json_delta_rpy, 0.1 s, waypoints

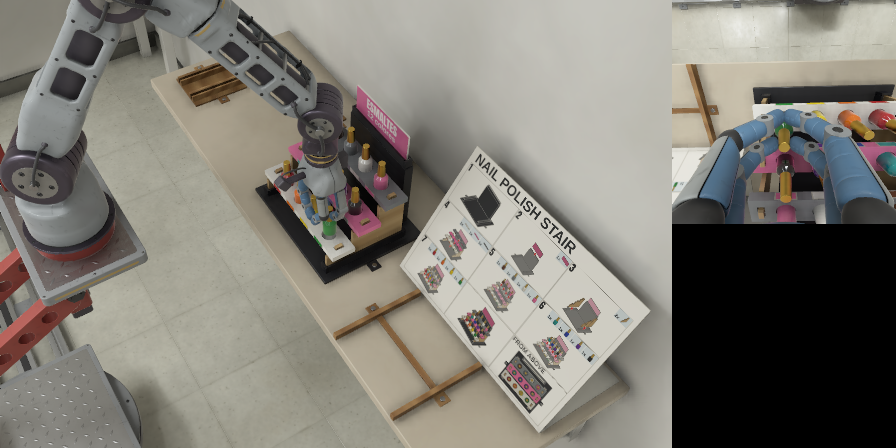R 671 -272 137, 0 0 -100, 2 100 0, 0, tips 18 -6 146, 18 7 146, -18 13 147, -18 -14 147. Base. Camera 186 -1072 1215, 35 54 -77, 84 -54 1

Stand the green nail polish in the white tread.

{"arm": {"position": {"x": 0.0, "y": 0.2, "z": -10.8}, "rotation": {"roll": 0.1, "pitch": -0.1, "yaw": 0.1}, "grip": 0.01, "thumb": {"thumb_x": 0.0, "thumb_y": 2.9, "thumb_z": -1.4}, "index": {"index_x": 0.0, "index_y": -3.4, "index_z": -1.5}, "middle": {"middle_x": 0.0, "middle_y": -6.6, "middle_z": -2.1}, "ring": {"ring_x": 0.0, "ring_y": 6.3, "ring_z": -2.1}}, "base": {"forward": 0.0, "left": 0.5, "turn_left": 0.0}}
